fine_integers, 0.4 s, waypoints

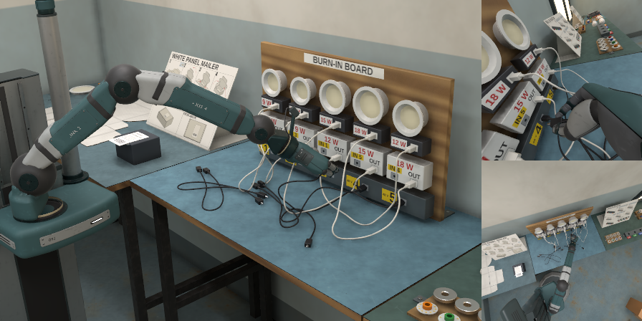R 559 600 123, -4 84 -53, 94 -15 -31, 3, tips 10 33 124, 16 57 126, 7 45 62. Base. Camera 1528 -675 802, -67 64 -38, 71 70 -5
55887,60031,12289,-17949,-12893,-6614,297,999,3345,12423,1630,5741,12608,686,4544,6238,0,0,0

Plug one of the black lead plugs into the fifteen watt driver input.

56929,64998,11213,-17657,-13097,-6527,0,1595,5380,11731,1959,3661,11728,686,4547,6226,0,1,0
